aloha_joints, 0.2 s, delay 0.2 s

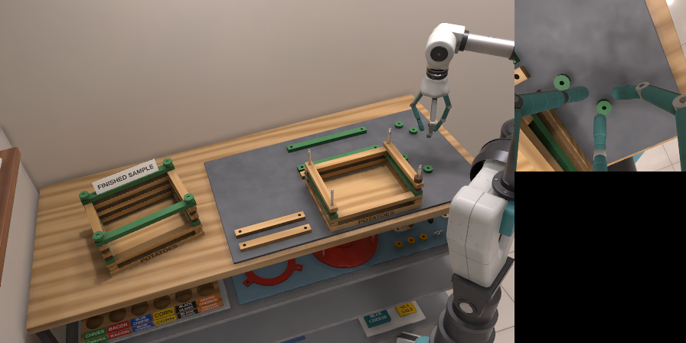R joints 87 93 -76 114 -87 97 21, 367 -435 135, -1 0 -100, -100 0 1, 31, tips 0 -22 200, 19 11 199, -19 11 199. Torso joints 312. Base. Camera -151 800 1144, 55 -50 -66, -74 -67 -11
[1.512, 1.622, -1.318, 1.985, -1.513, 1.697, 0.366, 0.18, 0.000, -0.022, 0.200, 0.019, 0.011, 0.199, -0.019, 0.011, 0.199, 0.312, 0.000, 0.000, 0.000]

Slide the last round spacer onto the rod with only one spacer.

[1.427, 1.627, -1.356, 1.695, -1.563, 1.575, 0.171, 0.18, 0.000, -0.022, 0.200, 0.019, 0.010, 0.199, -0.019, 0.011, 0.200, 0.312, 0.000, 0.000, 0.000]
